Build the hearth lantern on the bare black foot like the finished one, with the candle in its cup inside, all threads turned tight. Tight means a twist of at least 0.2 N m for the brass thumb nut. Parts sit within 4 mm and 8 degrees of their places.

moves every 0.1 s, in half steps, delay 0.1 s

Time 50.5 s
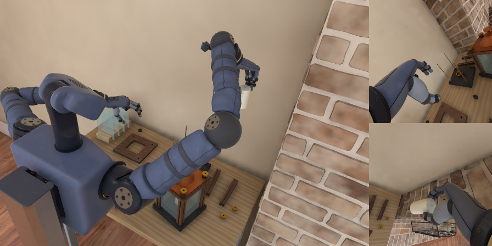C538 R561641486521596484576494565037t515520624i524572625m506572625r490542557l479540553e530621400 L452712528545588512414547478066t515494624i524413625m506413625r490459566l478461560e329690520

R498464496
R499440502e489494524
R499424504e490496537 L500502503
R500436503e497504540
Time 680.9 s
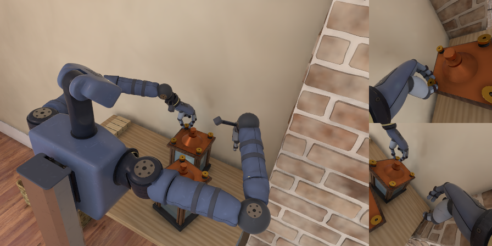C538 R563700480501600505518495598037t515521625i523572625m506573625r490540566l479539559e557677377 L517733547505600501401505485015t519469624i523439625m505438625r490457556l478458551e410680545

L497500500500522500500t493468485
L497500500500516500500
Lt491469485
hold
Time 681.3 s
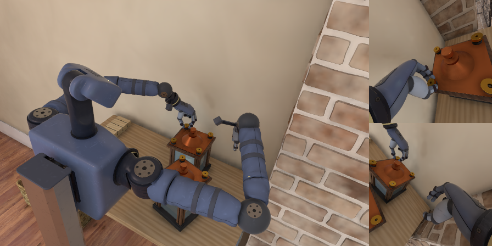C538 R563700480501600505518495598037t515521625i523572625m506573625r490540566l479539559e557677377 L516733547505600500400505494015t520468624i522438625m504438625r490457556l478458551e410682545

hold
L499500502500514500500
L499500502500524500500t490469485m501515493
L499500502498518499500
Lt488470485m501516493
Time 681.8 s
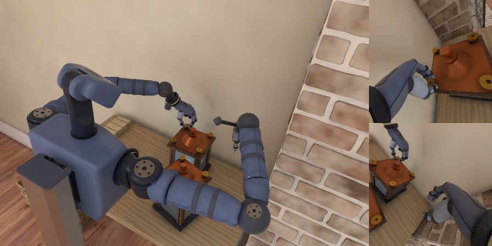C538 R563700479501600505518495598037t515521625i523572625m506573625r490540566l479539559e557677377 L516733546505600500400505504014t519468623i523440625m505438625r490457556l478458551e410684545

hold
hold
Lt495484494i499508497m501509496
Lt501500500i500499500m500501500
Lt500501500i500498500m500499500
